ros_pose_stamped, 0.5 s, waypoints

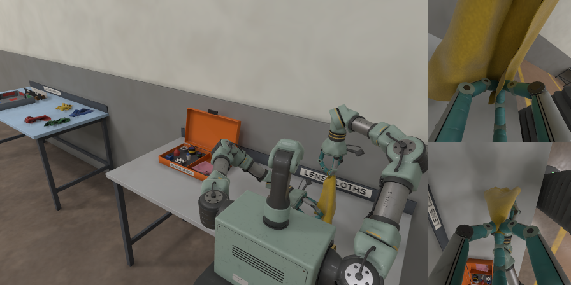R 515 -2 370, 5 1 -100, -88 47 -4, 2, tips 0 -11 144, 7 4 143, -7 3 143. L 480 -10 177, -9 -96 -26, -52 -18 84, 3, tips 0 11 142, 8 -4 141, -8 -4 141. Base. Camera -548 -226 966, 72 54 -43, 60 -80 1
right_pose: {position: {x: 0.5153, y: -0.0020, z: 0.3700}, orientation: {x: -0.516, y: 0.856, z: -0.009, w: 0.026}}
right_gripper: {position: 0.0018}
right_thumb: {thumb_x: 0.0000, thumb_y: -0.0114, thumb_z: 0.1443}
right_index: {index_x: 0.0071, index_y: 0.0038, index_z: 0.1430}
right_middle: {middle_x: -0.0066, middle_y: 0.0031, middle_z: 0.1428}
left_pose: {position: {x: 0.4797, y: -0.0104, z: 0.1770}, orientation: {x: 0.757, y: -0.238, z: 0.130, w: 0.594}}
left_gripper: {position: 0.0031}
left_thumb: {thumb_x: 0.0000, thumb_y: 0.0110, thumb_z: 0.1418}
left_index: {index_x: 0.0079, index_y: -0.0039, index_z: 0.1412}
left_middle: {middle_x: -0.0081, middle_y: -0.0037, middle_z: 0.1410}
base: {forward: 0.0000, left: 0.0000, turn_left: 0.000}

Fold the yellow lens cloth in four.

right_pose: {position: {x: 0.5152, y: -0.0018, z: 0.3700}, orientation: {x: -0.516, y: 0.856, z: -0.009, w: 0.026}}
right_gripper: {position: 0.0004}
right_thumb: {thumb_x: 0.0000, thumb_y: -0.0009, thumb_z: 0.1388}
right_index: {index_x: -0.0061, index_y: -0.0035, index_z: 0.1346}
right_middle: {middle_x: 0.0064, middle_y: -0.0039, middle_z: 0.1344}
left_pose: {position: {x: 0.4816, y: -0.0146, z: 0.1765}, orientation: {x: 0.757, y: -0.238, z: 0.131, w: 0.595}}
left_gripper: {position: 0.0000}
left_thumb: {thumb_x: 0.0000, thumb_y: 0.0032, thumb_z: 0.1389}
left_index: {index_x: -0.0024, index_y: 0.0016, index_z: 0.1356}
left_middle: {middle_x: 0.0020, middle_y: 0.0015, middle_z: 0.1357}
base: {forward: 0.0000, left: -0.0001, turn_left: 0.000}
